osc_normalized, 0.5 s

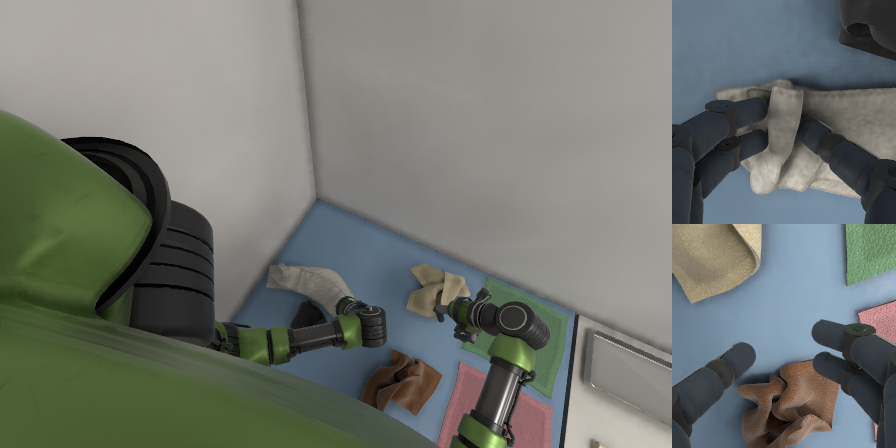R 380 -160 938, 1 0 -100, -17 -98 0, 36, tips 0 -27 145, 12 26 147, -12 26 147. L 281 92 820, 1 0 -100, 39 92 0, 18, tips 0 17 146, 12 -19 146, -12 -17 147. Base. Head 29 60. Camera 90 32 1757, 44 24 -86, 48 -88 0

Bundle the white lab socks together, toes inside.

[0.000, 0.000, 0.000, 0.000, 0.000, 0.000, 0.43, 0.000, 0.000, 0.000, 0.000, 0.000, 0.000, 0.000, 0.000, 0.000, 0.014, 0.022, -0.001, 0.000, 0.000, 0.000, 0.98, 0.000, -0.043, -0.001, 0.000, 0.034, 0.000, 0.000, 0.040, 0.000, 0.000, 0.000, 0.000, 0.000, 0.000]
